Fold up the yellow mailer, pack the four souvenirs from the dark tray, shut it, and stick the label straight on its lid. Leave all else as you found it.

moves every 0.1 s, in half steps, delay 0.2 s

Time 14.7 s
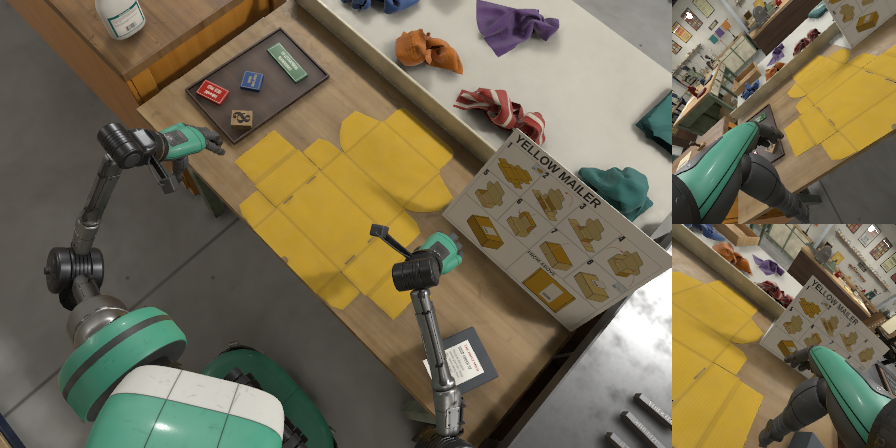C571 R561751317500600501572499569096t515488623i521606624m504606625r487607622l472604602e560732220 L440745365500600499427499431096t515512623i521394624m504394625r487393622l472396602e379756310

hold
R498492499e495504503 L500492500
R498476499e484504507 L498478499e506486499
R498458499501500498500e472494509 L497460497501500498500e507470498
R498444499e468480508 L497446497e506456499
R497442497e468474510 L498442499e503448503
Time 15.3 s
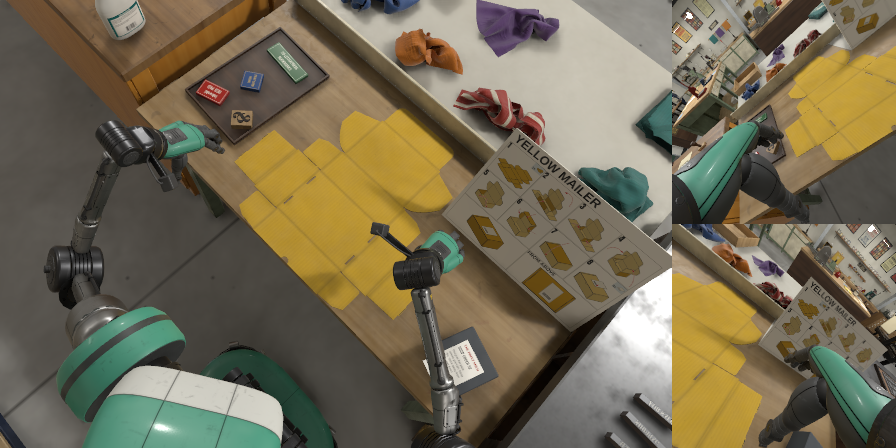C571 R561747317500600501572499569096t515488623i521606624m504606625r487607622l472604602e559732221 L440742365500600499427499431096t515512623i521394624m504394625r487393622l472396602e380755310

R500450500e470474509 L500448500e502450501
R502458501e472472506 L502456501e501454498
R502460501e472474506 L502460501e501456496
R502466501e472478506 L502466501e501460493
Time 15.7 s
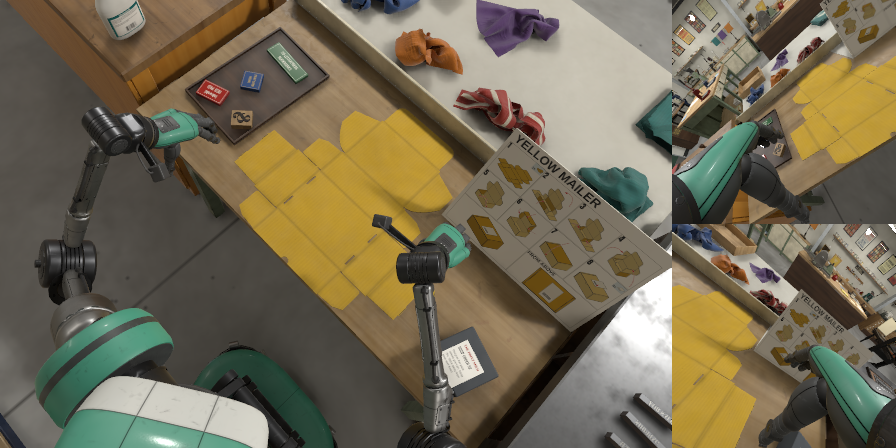C571 R560736317501600501572499569096t515488623i521606624m504606625r487607622l472604602e552727223 L440731364500600500427500431096t515512623i521394624m504394625r487393622l472396602e380745311

R500482500e472490506 L500480500499500502500e502472491
R500498500e481504505
R500504500499500502500
hold
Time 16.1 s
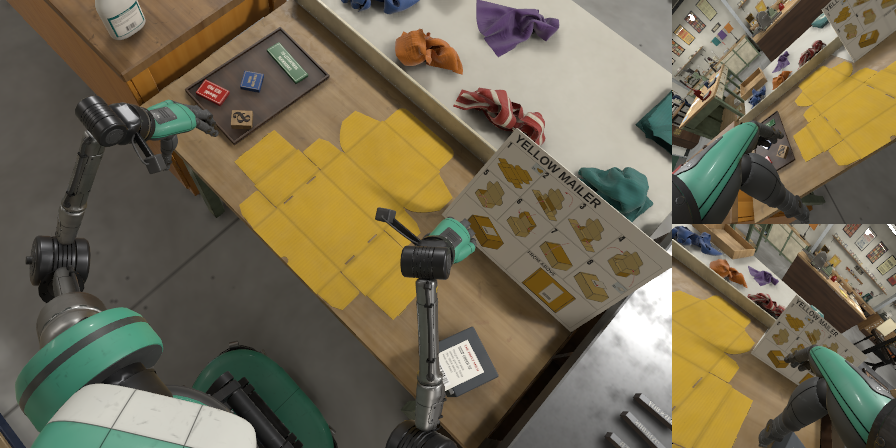C571 R560731317501600501572499569096t515488623i521606624m504606625r487607622l472604602e547723224 L440725365500600499427499431096t515512623i521394624m504394625r487393622l472396602e381737309

hold
hold
B500502500
B499508500
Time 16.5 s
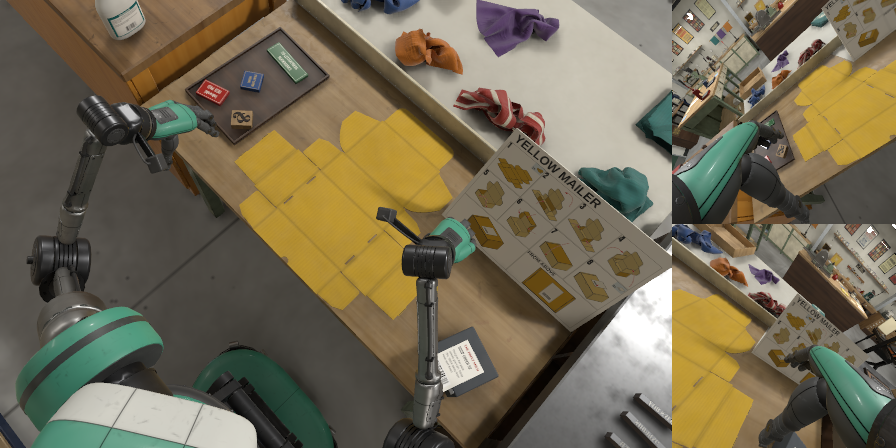C571 R561731317500600500572500569096t515488623i521606624m504606625r487607622l472604602e545724224 L440726365500600499427499432096t515512623i521394624m504394625r487393622l472396602e381737309

B498518500
B498528501
L492504506 B497536501
B497543501
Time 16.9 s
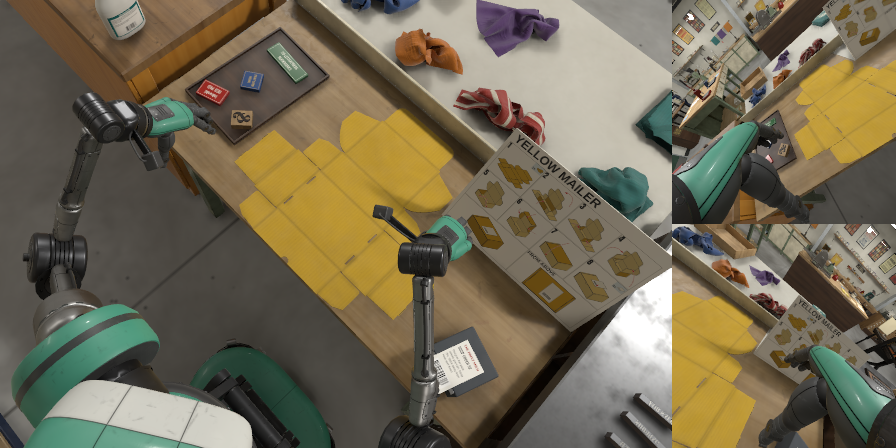C571 R558731319499600501572500569096t515488623i521606624m504606625r487607622l472604602e543724227 L437725367499600499427499432096t515512623i521394624m504394625r487393622l472396602e378737311

B496548501
B496551501
B496552501
B496551501
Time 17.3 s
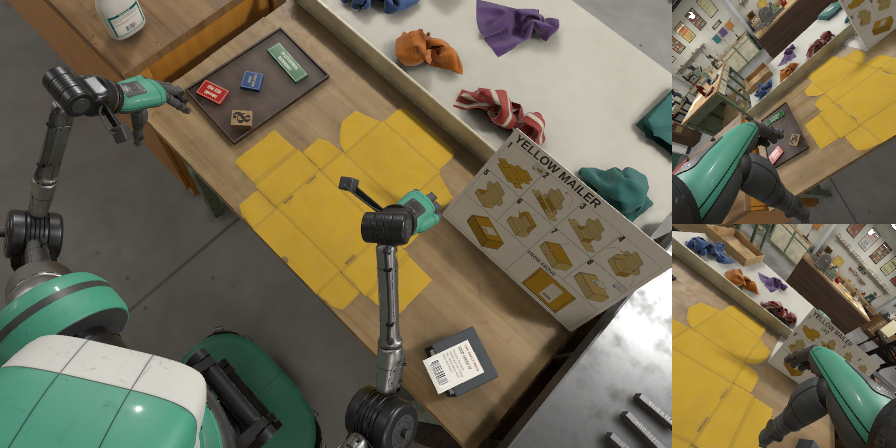C571 R544731332500600500572500569096t515488623i521606624m504606625r487607622l472604602e531724238 L423726380500600499427499431096t515512623i521394624m504394625r487393622l472396602e366737322

B496549502
B496545502
B497539501
B498531500
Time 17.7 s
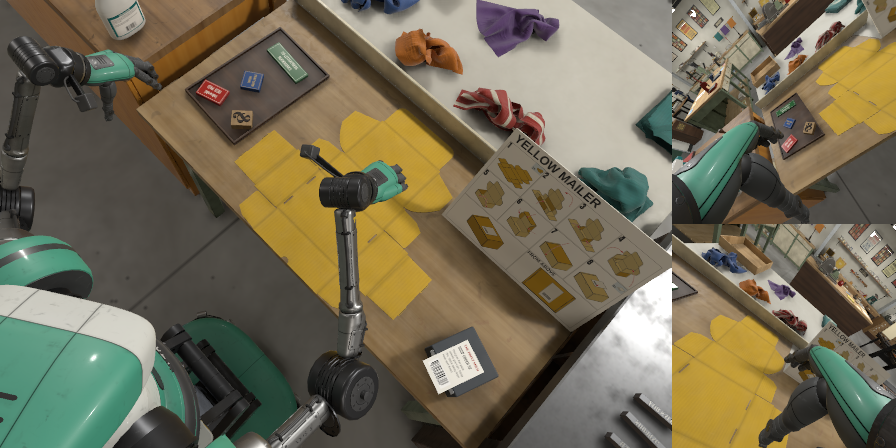C571 R527731347500600500572500570096t515488623i521606624m504606625r487607622l472604602e515724252 L406726394500600499428499431096t515512623i521394624m504394625r487393622l472396602e350737336

B498522500
B499513501
hold
hold
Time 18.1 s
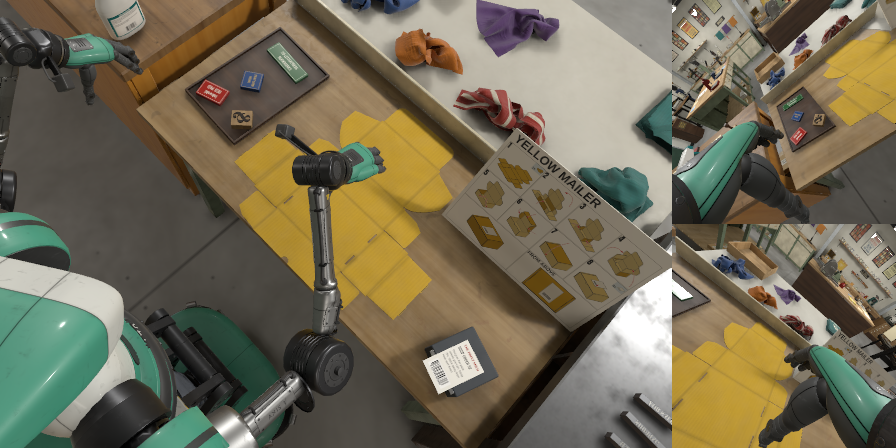C571 R518731355500600500572500570096t515488623i521606624m504606625r487607622l472604602e505724262 L397726402500600499428499431096t515512623i521394624m504394625r487393622l472396602e339737345

hold
hold
hold
hold
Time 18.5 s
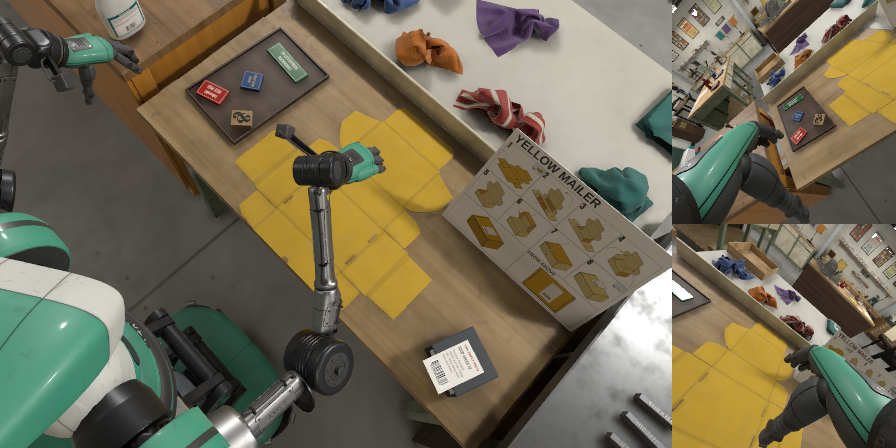C571 R519731355500600500572500570096t515488623i521606624m504606625r487607622l472604602e504724262 L397725401500600499428499431096t515512623i521394624m504394625r487393622l472396602e338737346

hold
hold
hold
R525528476499498502500e518512468 L537522499499502502500e484484500
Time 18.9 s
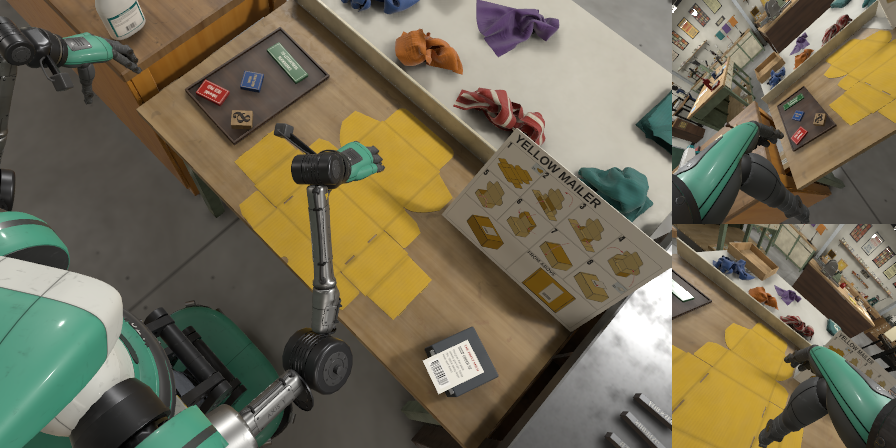C571 R518731355500600500572500570096t515488623i521606624m504606625r487607622l472604602e504724263 L397726402500600499428499431096t515512623i521394624m504394625r487393622l472396602e338737346

R548556454497496503500e528528443 L575546499e485478506
R563572438496496505500e528538427 L597560499497502503500
R563572438496496505500 L598560497499502502500
R563570438 L597560499499502502500
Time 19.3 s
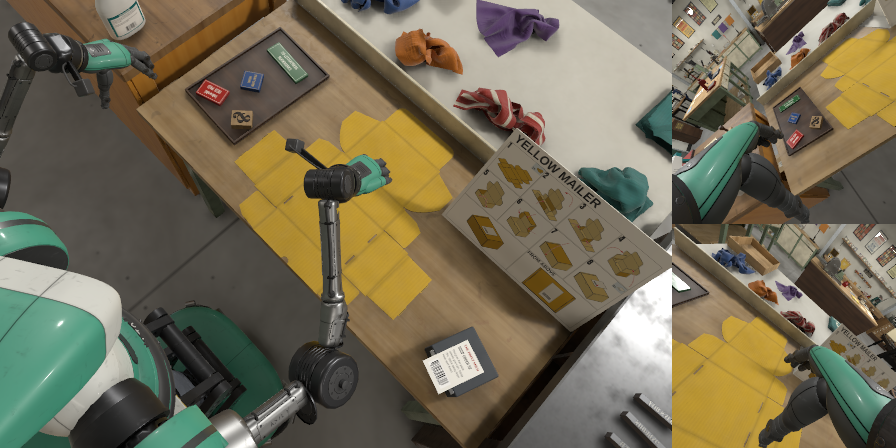C571 R524738349499600499570501571096t515488623i521606624m504606625r487607622l472604602e507726257 L406732402498600498427497432096t515512623i521394624m504394625r487393622l472396602e336734346

R561570441496496502500 L595560497e537500525
R559570440496496502500 L594560499497502500500e549510525
R559570440496496505500 L597560499e563520521
R562570440496496505500 L597560499499502502500e570526516
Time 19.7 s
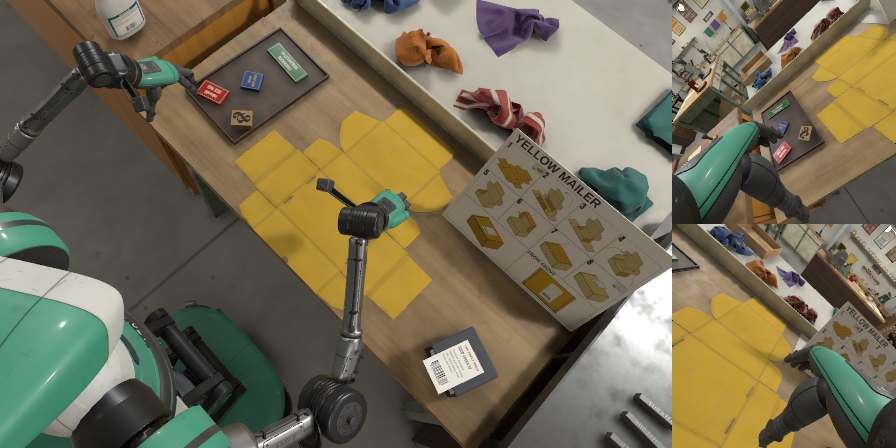C571 R537753337497600497568505573096t515488623i521606624m504606625r487607622l472604602e510733243 L425744401496600497426495433096t515512623i521394624m504394625r487393622l472396602e341732351

R562570442497496503500 L597560499499504502500
R561572441497496503500 L597562499
R557572446497496503500 L597562499500502500500
R549582465 L597560499499502502500
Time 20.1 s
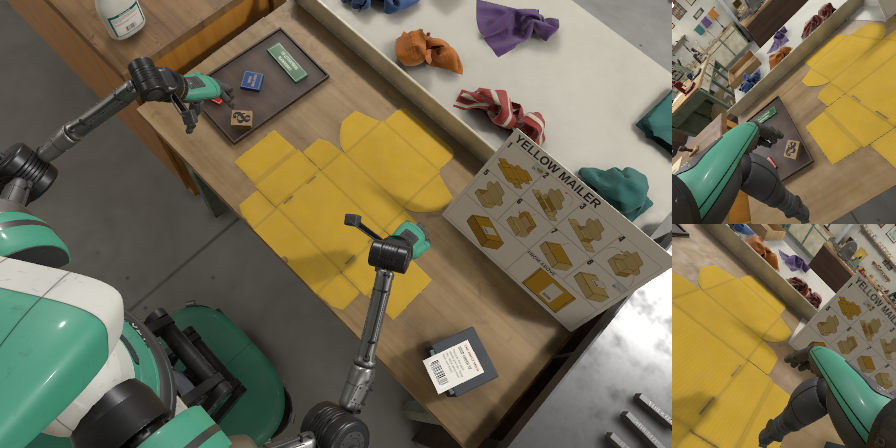C571 R549767325495600494566508575096t515488623i521606624m504606625r487607622l472604602e512737232 L444756401494600495425492435096t515512623i521394624m504394625r487393622l472396602e355737355

R538588485499500502500 L597560499
R520562498 L597562499499502502500
R507524501 L592566500499504502500
L576576505
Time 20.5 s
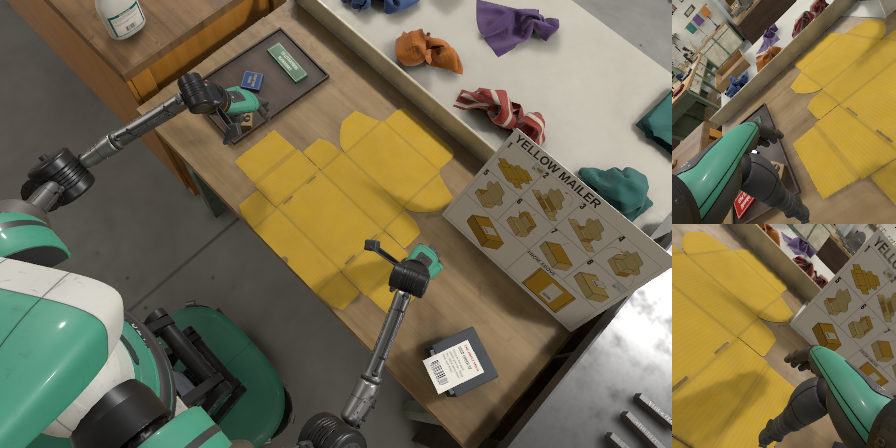C571 R559784319492599492565511575096t515488623i521606624m504606625r487607622l472604602e511740227 L464769401492600494424490436096t515512623i521394624m504394625r487393622l472396602e372741355

L554584510
L528560507
L510524503
hold
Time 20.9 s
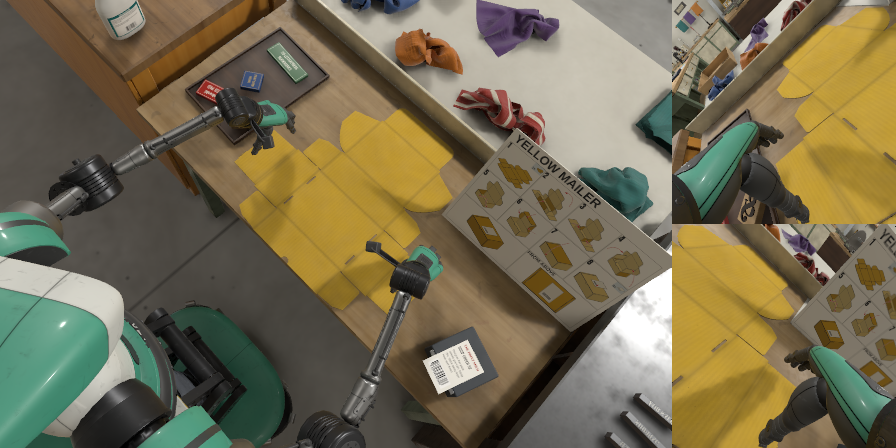C571 R559785319493599493565510575096t515488623i521606624m504606625r487607622l472604602e510740227 L477784402491599493423488437096t515512623i521394624m504394625r487393622l472396602e386743353

hold
hold
hold
R498522499 L498522499
R497544497 L497544497
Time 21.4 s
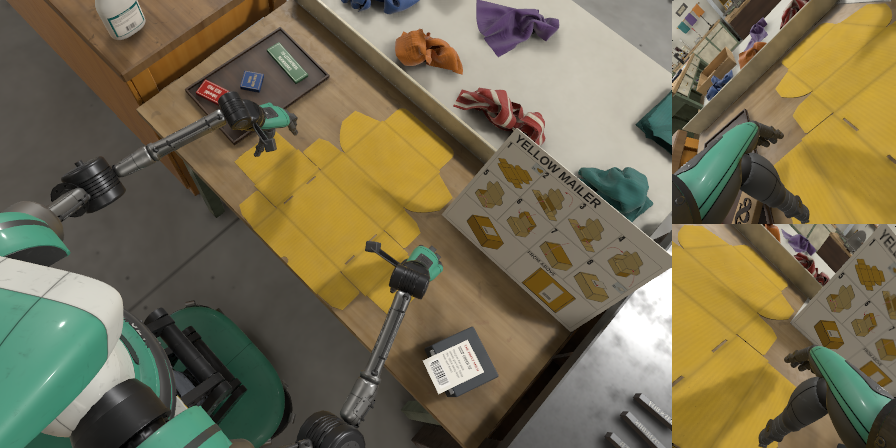C571 R559785319493599493565510575096t515488623i521606624m504606625r487607622l472604602e510740227 L478785402492599494423490437096t515512623i521394624m504394625r487393622l472396602e387743352

R497550497 L497552497
R500536500 L500538500
R500520500 L500520500
hold
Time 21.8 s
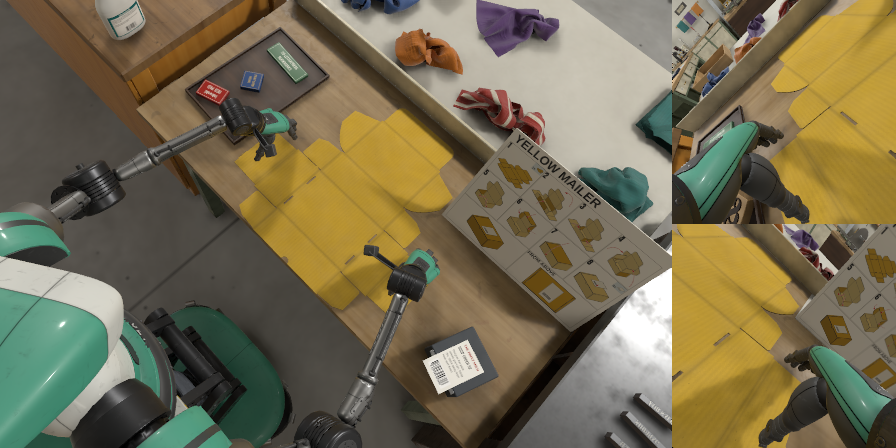C571 R559792319493599492565511575096t515488623i521606624m504606625r487607622l472604602e509742228 L478792402491599494423489437096t515512623i521394624m504394625r487393622l472396602e387745351

hold
hold
R486506486 L487504487
R472504472m500501501 L472504472
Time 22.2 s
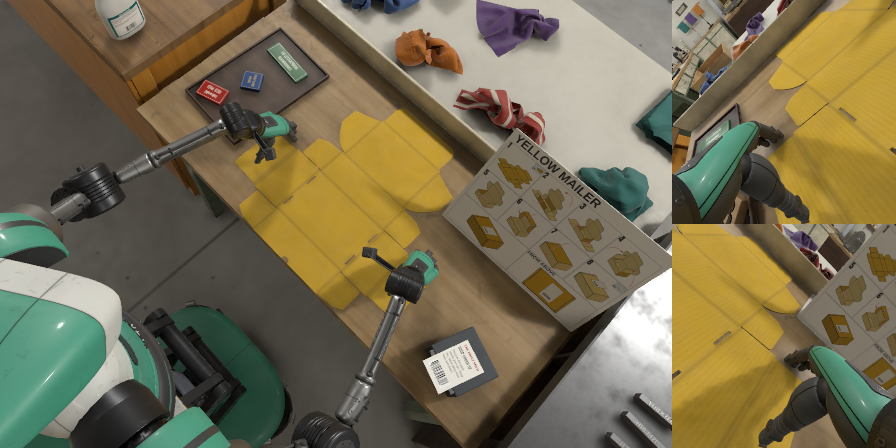C571 R559793319494600494565509575096t515488623i521606624m504606625r487607622l472604602e508743228 L477794402492600494423490437096t515512623i521394624m504393625r487393622l472396602e387746350

R461502463 L461504463
R459502459m501496502 L458502460m500504501
R457502457m501495501 L458502460
R457504457e498500449 L460502460m500504501
